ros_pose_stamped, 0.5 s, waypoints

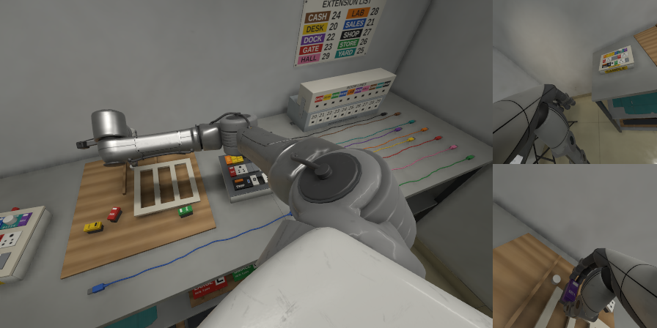R 765 -249 108, 1 0 -100, 86 -52 0, 41, tips 14 21 134, 26 78 136, 7 78 135, -11 47 60. L 406 562 310, 0 0 -100, -100 0 0, 104, tips 9 10 133, 25 -112 135, 6 -113 135, -11 -113 131. Base. Head -52 46. Camera 104 -63 642, 42 -55 -72, -79 -61 0
right_pose: {position: {x: 0.7654, y: -0.2485, z: 0.1084}, orientation: {x: 0.871, y: 0.491, z: 0.004, w: 0.000}}
right_gripper: {position: 0.0406}
right_thumb: {thumb_x: 0.0137, thumb_y: 0.0210, thumb_z: 0.1340}
right_index: {index_x: 0.0256, index_y: 0.0776, index_z: 0.1355}
right_middle: {middle_x: 0.0070, middle_y: 0.0780, middle_z: 0.1352}
right_ring: {ring_x: -0.0106, ring_y: 0.0468, ring_z: 0.0603}
left_pose: {position: {x: 0.4059, y: 0.5618, z: 0.3098}, orientation: {x: 0.707, y: -0.707, z: 0.000, w: 0.001}}
left_gripper: {position: 0.1037}
left_thumb: {thumb_x: 0.0088, thumb_y: 0.0099, thumb_z: 0.1331}
left_index: {index_x: 0.0249, index_y: -0.1125, index_z: 0.1348}
left_middle: {middle_x: 0.0065, middle_y: -0.1126, middle_z: 0.1353}
left_ring: {ring_x: -0.0114, ring_y: -0.1132, ring_z: 0.1313}
base: {forward: 0.0000, left: 0.0000, turn_left: 0.000}
head: {pan: -0.916, tilt: 0.801}

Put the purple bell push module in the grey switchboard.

right_pose: {position: {x: 0.6342, y: -0.3906, z: 0.1168}, orientation: {x: 0.879, y: 0.477, z: 0.001, w: 0.000}}
right_gripper: {position: 0.0259}
right_thumb: {thumb_x: 0.0137, thumb_y: 0.0331, thumb_z: 0.1320}
right_index: {index_x: 0.0252, index_y: 0.0720, index_z: 0.1345}
right_middle: {middle_x: 0.0068, middle_y: 0.0725, middle_z: 0.1338}
right_ring: {ring_x: -0.0106, ring_y: 0.0461, ring_z: 0.0606}
left_pose: {position: {x: 0.4058, y: 0.5621, z: 0.3096}, orientation: {x: 0.707, y: -0.707, z: -0.001, w: 0.001}}
base: {forward: 0.0000, left: 0.0001, turn_left: 0.000}
head: {pan: -0.914, tilt: 0.801}
